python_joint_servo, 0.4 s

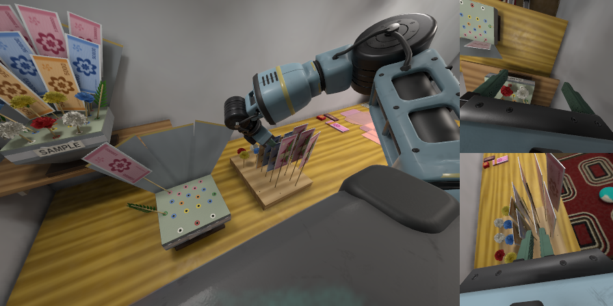R joints 131 35 -137 106 -92 98 150, 433 -372 302, -2 -71 -71, -100 2 0, 14. L joints 138 35 -107 53 -68 115 -162, 500 359 571, 0 1 -100, 1 100 1, 110. Torso joints 517. Base. Head -26 41. Camera 88 -37 650, 68 -33 -66, -43 -90 0
right.servo_j([2.279, 0.613, -2.391, 1.852, -1.613, 1.717, 2.620])
right.gripper.move(0.014)
left.servo_j([2.402, 0.603, -1.865, 0.922, -1.185, 2.010, -2.831])
left.gripper.move(0.110)
torso.move(0.517)
base.move(0.000, 0.000, 0.000)
head.move(-0.449, 0.720)

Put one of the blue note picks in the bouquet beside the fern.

right.servo_j([2.272, 0.622, -2.398, 1.846, -1.622, 1.713, 2.617])
head.move(-0.448, 0.720)
